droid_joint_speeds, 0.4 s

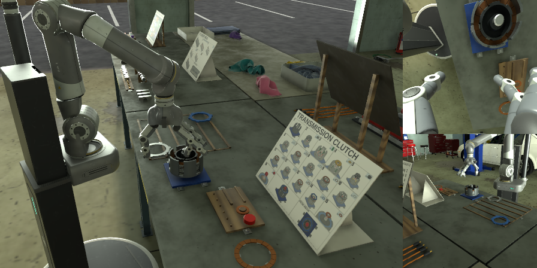R joints 26 -8 -33 124 -25 74 -43, 235 -316 1025, 0 0 -100, 83 -56 0, 111, tips 0 -68 176, 30 124 157, 0 66 178, -30 125 157. Torso joints 672. Base. Camera -273 -1195 1601, 53 72 -45, 80 -60 0

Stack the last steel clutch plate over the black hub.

[-0.08, -0.17, 0.18, 0.13, -0.07, 0.04, 0.21, 0.27, 0.000, 0.000, 0.000, 0.000, 0.000, 0.000, 0.000, 0.000, 0.000, 0.000, 0.000, 0.000, 0.000, 0.000, 0.000, -0.002]
